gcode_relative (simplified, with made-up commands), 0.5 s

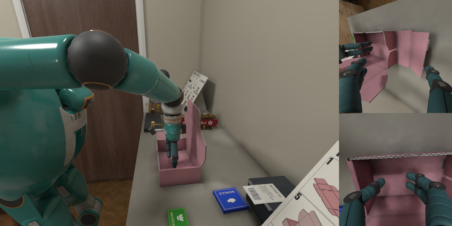R 484 -101 55, 0 0 -100, -3 100 0, 44, tips 0 -31 146, 12 30 147, -12 30 147. L 498 113 114, 12 -57 -82, 6 82 -56, 126, tips 0 74 146, 12 -71 148, -12 -72 148. Base. Camera 430 -646 425, 8 94 -33, 100 -9 -2

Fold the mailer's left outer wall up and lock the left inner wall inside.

T1 G91 G1 X-1.8 Y-3.1 Z-36.0 A0.0 B0.0 C0.5 S44.3
T2 G91 G1 X-1.6 Y3.1 Z-47.9 A0.0 B0.0 C0.5 S101.5
T2 M100 (thumb) 0.0 -16.1 -0.3
T2 M100 (index) 0.0 17.5 -0.3
T2 M100 (middle) 0.0 17.8 -0.4
